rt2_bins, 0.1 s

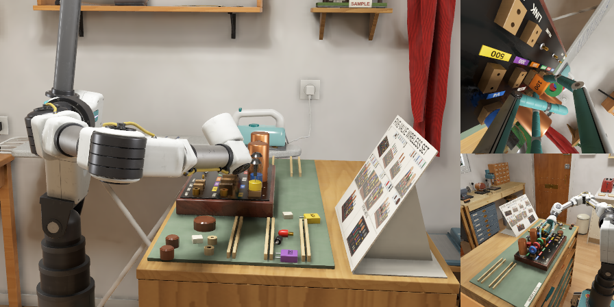R 468 63 98, -1 86 -51, -3 51 86, 54, tips 0 54 154, 22 9 204, -22 9 205. Base. Camera 610 -1574 527, -8 97 -23, 100 9 1

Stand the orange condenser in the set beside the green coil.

0 128 128 128 128 128 128 198 128 128 128 128 128 128 128 128 128 128 128 128
